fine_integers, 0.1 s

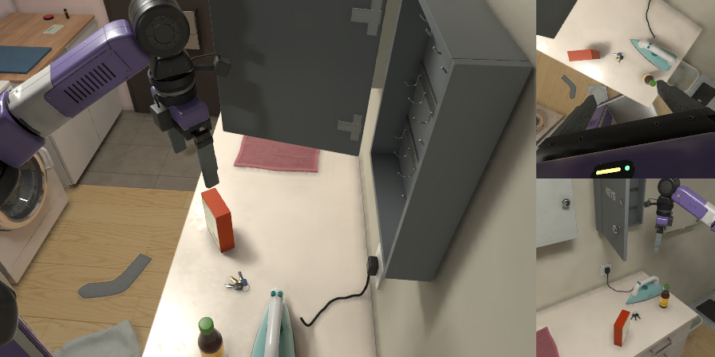R 268 636 1355, 2 5 -100, 98 -21 1, 110. Camera 749 310 1850, -49 53 -69, 75 67 -1
26753,63648,135548,-24207,-19644,-738,11000

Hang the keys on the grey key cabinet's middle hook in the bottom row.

26758,63650,133706,-24212,-19640,-743,11000
